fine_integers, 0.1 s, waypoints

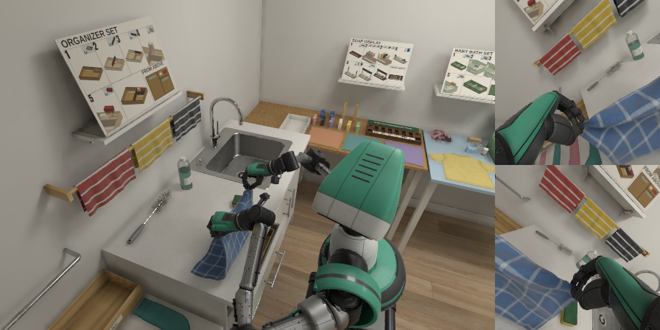R 466 -132 388, 26 -1 -96, 96 -1 26, 0, tips 16 43 122, 23 56 124, 6 54 124, -10 43 56, -22 42 51. L 473 140 394, 27 0 -96, -96 0 -27, 0, tips 16 -43 122, 23 -55 124, 6 -53 123, -11 -43 56, -22 -42 51. Base. Camera 153 718 1164, 29 -75 -59, -93 -36 1
46640,-13210,38809,20887,20659,2741,0,1637,4327,12216,2299,5631,12443,636,5420,12373,-1036,4305,5570,-2186,4220,5069,47252,14005,39379,-20789,20786,-2822,0,1585,-4285,12191,2283,-5514,12434,568,-5284,12299,-1052,-4261,5571,-2194,-4171,5053,0,0,0

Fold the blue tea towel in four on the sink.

45001,-13136,37147,20710,20486,3037,0,1644,5240,11872,2194,5020,12224,599,4948,12151,-1058,4338,5552,-2145,4216,5064,45607,14141,37723,-20636,20606,-3176,0,1679,-5266,11791,2183,-4943,12219,554,-4967,12139,-984,-4211,5607,-2150,-4168,5051,-87,-41,0
